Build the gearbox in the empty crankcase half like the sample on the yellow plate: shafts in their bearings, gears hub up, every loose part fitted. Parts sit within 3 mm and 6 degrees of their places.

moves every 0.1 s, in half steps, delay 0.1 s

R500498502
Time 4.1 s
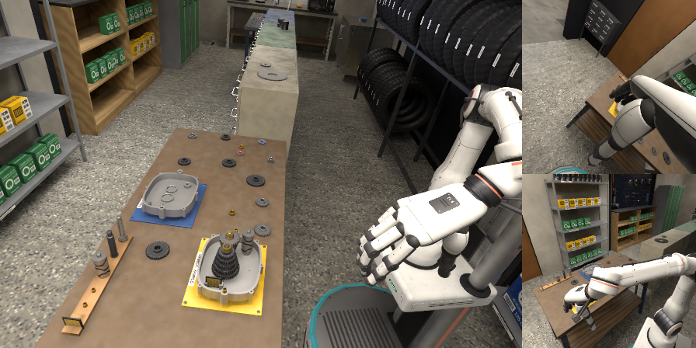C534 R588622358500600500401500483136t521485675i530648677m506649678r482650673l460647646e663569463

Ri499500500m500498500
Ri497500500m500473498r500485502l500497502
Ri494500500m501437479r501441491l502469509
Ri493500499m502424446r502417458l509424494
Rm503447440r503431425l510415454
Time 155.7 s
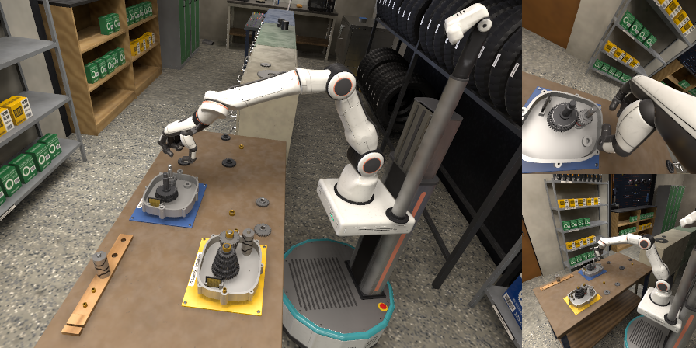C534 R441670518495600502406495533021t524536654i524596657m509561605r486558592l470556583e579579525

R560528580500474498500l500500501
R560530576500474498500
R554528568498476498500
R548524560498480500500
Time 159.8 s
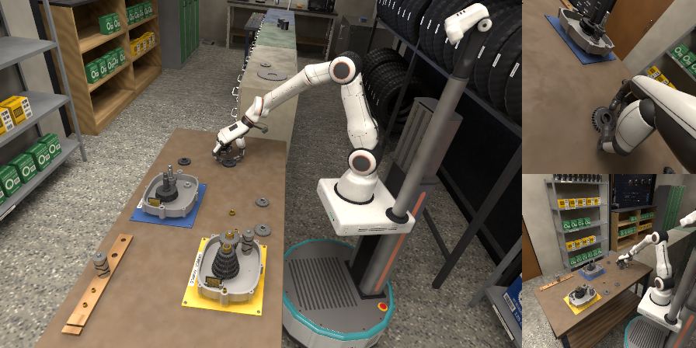C534 R481705573496600498407495465018t524539655i524594657m509561605r486558593l470556585e585578550

Rt501502500i501494500
hold
Rt500502500i500494500
Rt500503500i500499499
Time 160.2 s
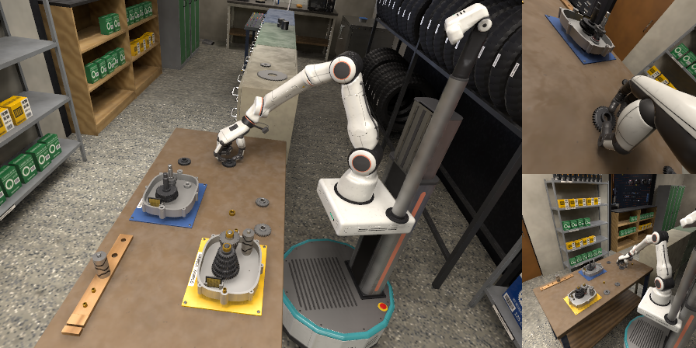C534 R481705573496600498407495465011t525542655i525587657m509561605r486558593l470556585e585578550

Rt500499500i500499499
Rt500502499i501495498m500500499r500500499l501500499
Rm500500497r500500497l501500497
Rt500503499m500500496
Rr500500497l500501497
R502498498t500504499
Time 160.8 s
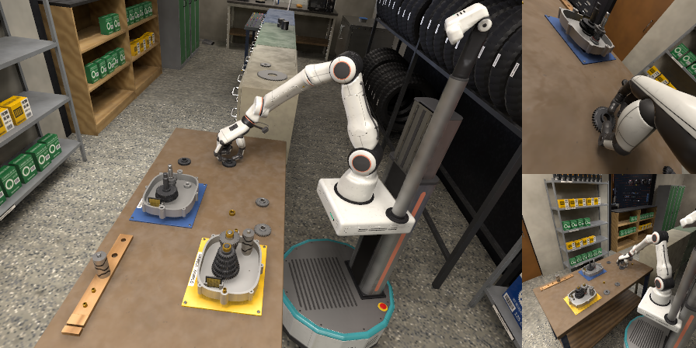C534 R481705573496600498407495465010t524542655i525586657m509561602r486558591l470556582e585578550

Rm500501499
Ri501495498
hold
Rt501506498i501493498m500500498r500501498l500500499
hold
Rt501507497i501492497m500500498r500501498l500500498
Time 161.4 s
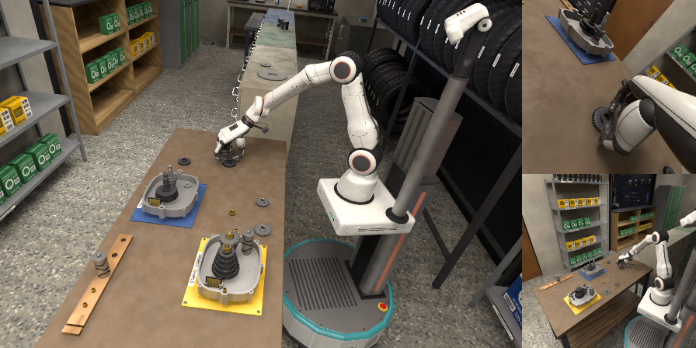C534 R481704573496600498407495465010t524542655i525585657m509562599r486558588l470557580e585578550

R502498500
Rt501509497i501492496m500500498r499500498l501501498
hold
R502498500t501510496i502490495m500500498r500500498
hold
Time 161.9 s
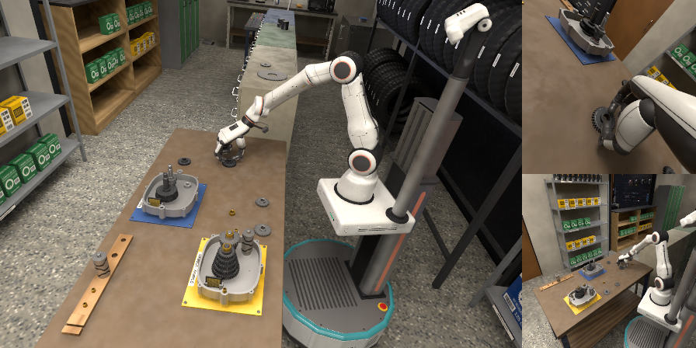C534 R481704573496600498407495465010t525542655i525585657m509562596r486559585l470558577e585578550

Rt501511496i502489495m500500498r500501498l500500499
hold
Rt501513495i502488494m500501498l500500498
R502496500
R502490498t501514494i502487493m500501498r500501498l501501498
R500480496
R496470492t502515494i503486493m500500498r500501498
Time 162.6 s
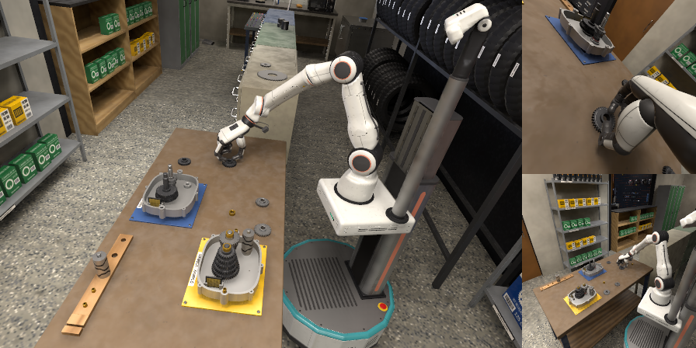C534 R482703573496600498407496465011t525543655i525585657m509563593r486560583l469558575e586578549

R492464486
R488460476500498500500t501516493i503485492r499501498l500500499
R484458468
R478454462500496500500t501517492i503483491m500501498l500501499
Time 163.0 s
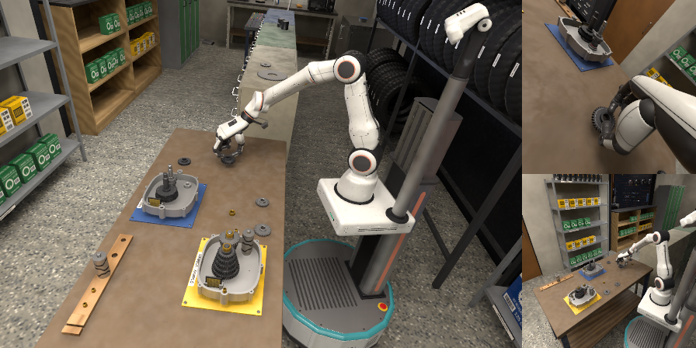C534 R479696569496600498407495464010t525543655i525586658m509563591r486561581l469559573e589576546

R472452456
R468450448500496500500
R464448438500496500500
R460448430500494500500
